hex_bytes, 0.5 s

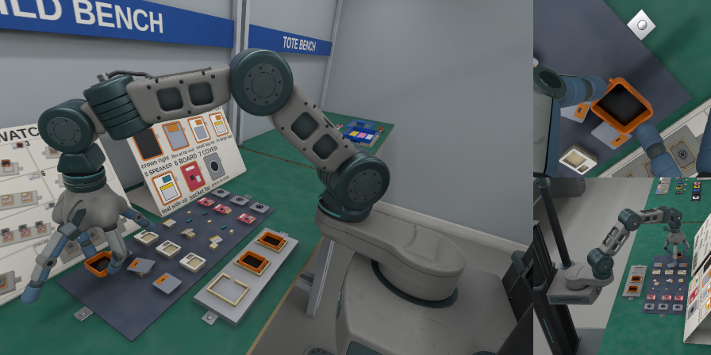R -282 394 413, -1 100 0, -87 -1 48, 48, tips 0 -33 157, 114 0 146, 0 33 157, -114 0 146. Base. Camera 1253, 4 42 90, 100 -9 0

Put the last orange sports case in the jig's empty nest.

56A2A87E1800800800CC1800800800800800800800800800800800800800800800
